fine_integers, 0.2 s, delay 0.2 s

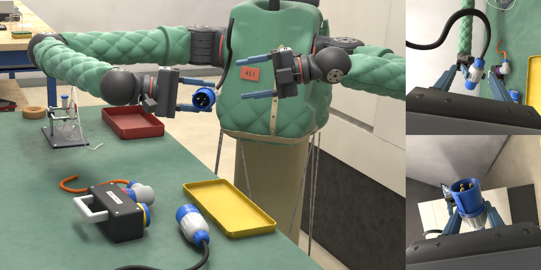R 757 -9 281, -34 94 -8, 9 -5 -99, 48. L 691 58 315, 24 -95 -21, -2 22 -98, 70. Camera 2065 370 651, -91 -27 -32, -30 95 4
75709,-882,28118,-16200,-3393,2189,4818,69098,5789,31517,-2506,23059,-18476,7000

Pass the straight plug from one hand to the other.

75998,231,30872,-14339,-2246,1928,3863,69704,5388,31303,-2728,21439,-20077,7000
